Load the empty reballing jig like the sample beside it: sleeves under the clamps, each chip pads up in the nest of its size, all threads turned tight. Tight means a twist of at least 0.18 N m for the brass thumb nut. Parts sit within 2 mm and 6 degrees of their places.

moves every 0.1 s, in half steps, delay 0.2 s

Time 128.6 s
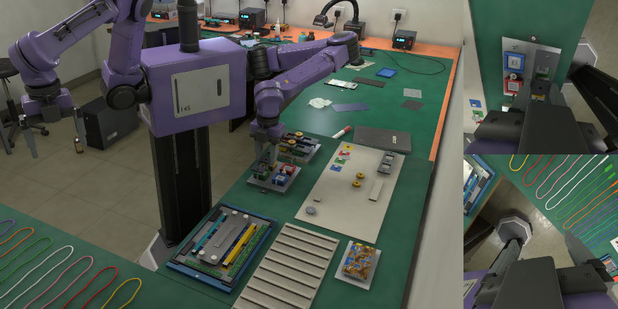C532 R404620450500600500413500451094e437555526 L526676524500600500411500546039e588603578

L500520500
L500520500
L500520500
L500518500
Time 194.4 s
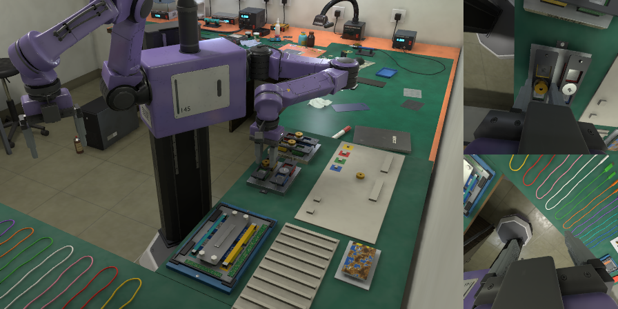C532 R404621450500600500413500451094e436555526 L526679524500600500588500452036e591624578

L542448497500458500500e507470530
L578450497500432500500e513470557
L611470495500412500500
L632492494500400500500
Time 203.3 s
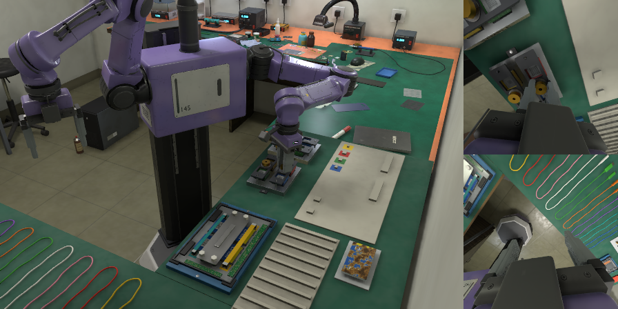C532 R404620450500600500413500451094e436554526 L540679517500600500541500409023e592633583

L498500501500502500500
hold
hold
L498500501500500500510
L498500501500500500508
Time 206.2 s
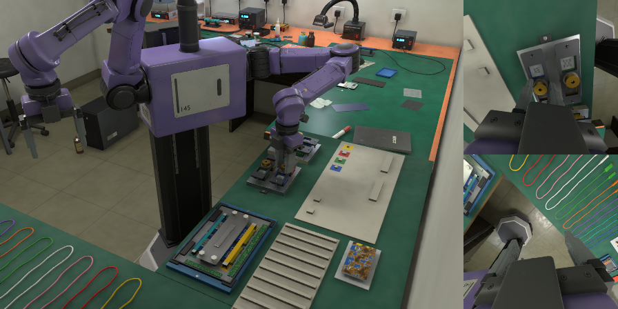C532 R404621450500600500413500451094e437554526 L540679517500600500431500572031e592613582

L501500502500350500500e493470498
L500500500500350500500
L500500500500350500500e493468498
L500500500500350500500
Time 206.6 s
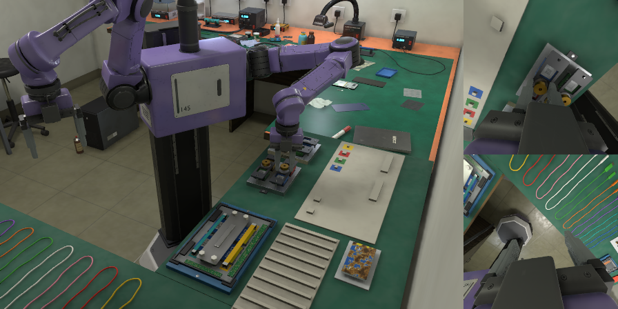C532 R404621450500600500413500451094e436555526 L540679517500600500400500499031e591608582

L500500500500350500500e491468499
L500498500500350500500
L500500500500374500500e491472499
L500498500500418500500
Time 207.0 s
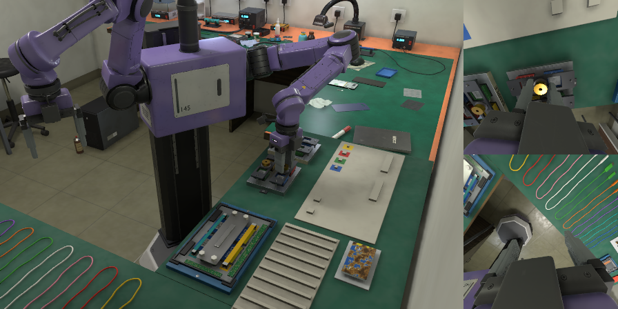C532 R404621450500600500413500451094e437554526 L540679517500600500433500426031e589603581

hold
hold
L500500500
hold
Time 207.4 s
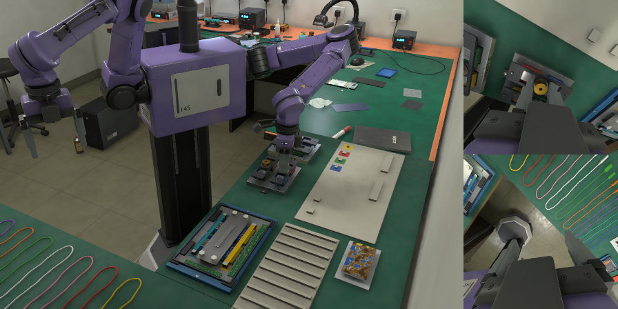C532 R403620450500600500413500451094e436555526 L540679517500600500481500402031e588599581

L500500500500500500485
hold
hold
hold
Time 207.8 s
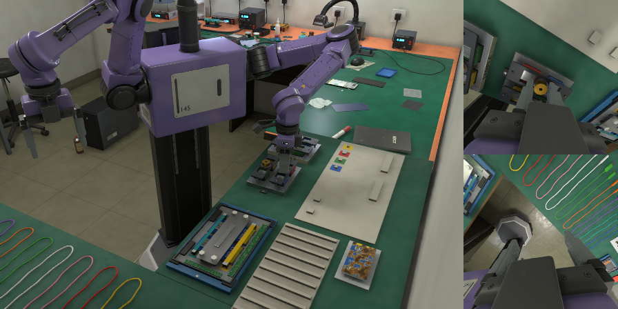C532 R404621450500600500413500451094e436555526 L540679517500600500483500401025e588599581

L500500500500508500500
L500500500500546500500
L500500500500590500500e510524503
L500500500500626500500
L500500500500642500500e515540507
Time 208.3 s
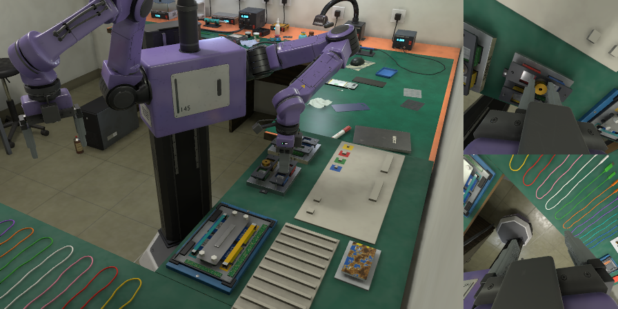C532 R404621450500600500413500451094e436555526 L540679517500600500477500403024e588599581

L500500500500648500500
L500500500500650500500
L500500500500650500490e510538505
L498500501500650500500
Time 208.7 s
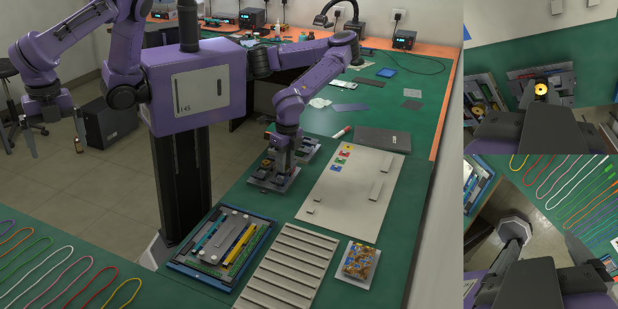C532 R404621450500600500413500451094e436555526 L540679517500600500419500441024e590604582

L498500501500650500500
L498500501500650500500e508534504
L498500501500650500500
L498500501500650500500
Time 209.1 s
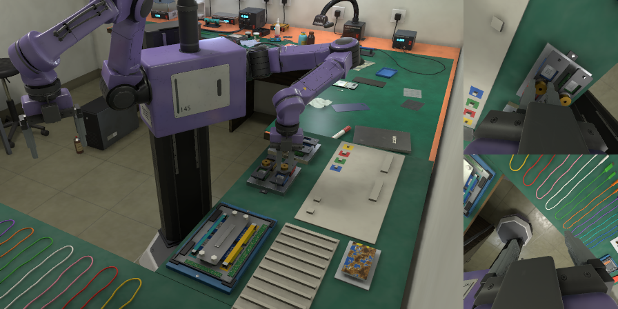C532 R404621450500600500413500451094e436555526 L540679517500600500402500520023e591610582

L498500501500650500500e502530499
L498500501500650500500
L498500501500650500500e502536499
L498500501500650500500
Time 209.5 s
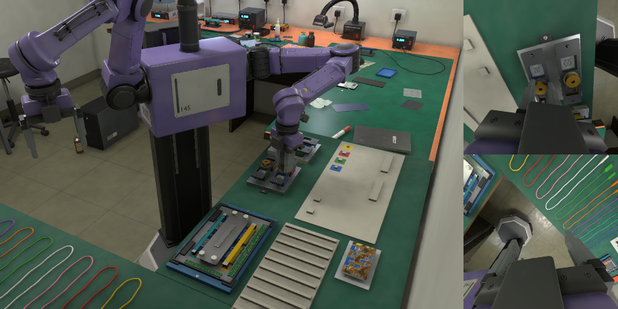C532 R404621450500600500413500451094e437554526 L540679517500600500447500585023e592614582

L498500501500650500500
L498500501500650500500e503532501
L498500501502650499500
L498500501500650500500
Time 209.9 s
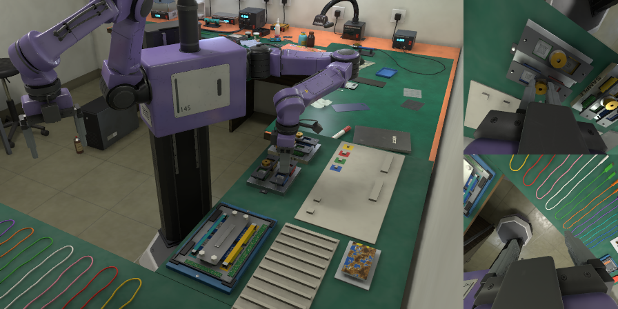C532 R404620450500600500413500451094e436554526 L540679517500600500526500596023e592619583

L498498501500650500500e500528500
L498498501500650500500
L499498503500650500500e498536501
L499498503500650500500
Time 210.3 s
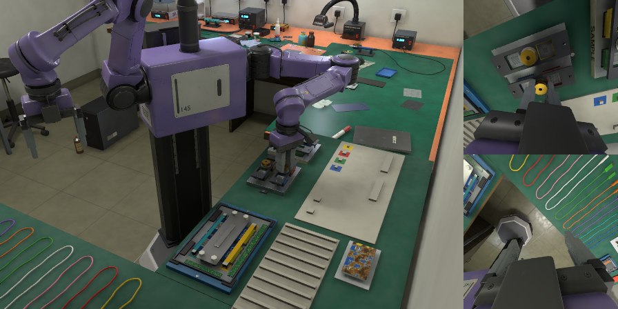C532 R404621450500600500413500451094e436555526 L540679517500600500589500546023e593624583

L499498503500650500500
L499498503500650500500e498528501
L499498503500650500500
L499498503500642500500e496534500
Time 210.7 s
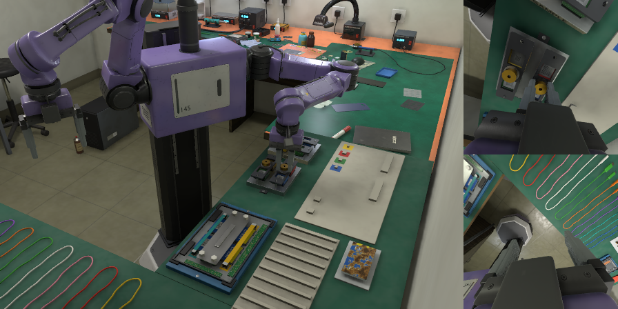C532 R404621450500600500413500451094e436555526 L540679517500600500594500467023e592629583

L499498503500604500500
L501498502500560500500
hold
L500498500500508500500
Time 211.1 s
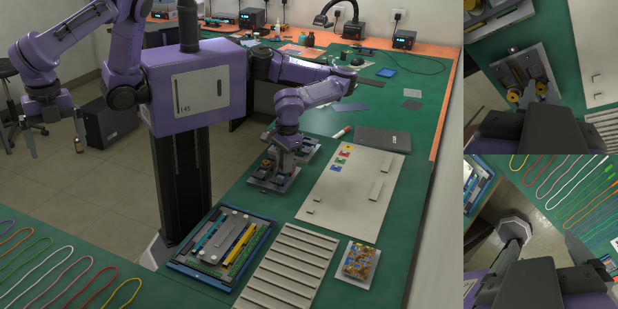C532 R404621449500600500413500451094e436555526 L540679517500600500545500411023e592633583

hold
hold
hold
L501498502500500500510
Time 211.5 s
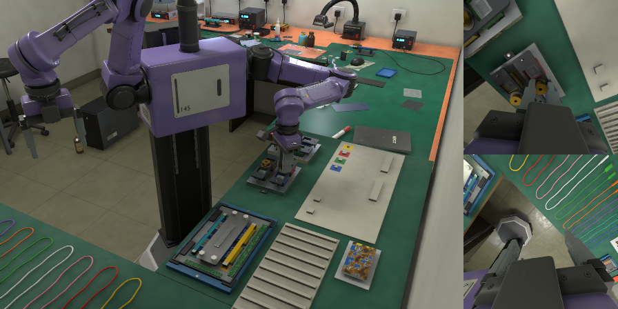C532 R404621450500600500413500451094e436555526 L540679517500600500535500406023e591634582

L501498502500500500508
hold
hold
L500500500500474500500
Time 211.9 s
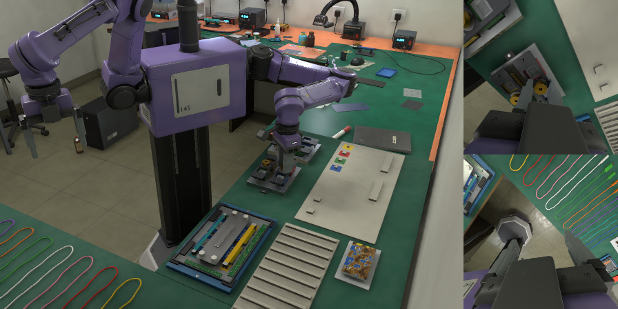C532 R404621450500600500413500451094e437555526 L540679517500600500535500406031e592634583

L500500500500432500500
L500500500500390500500e501476497
L500500500500364500500
L498500501500354500500e501476497
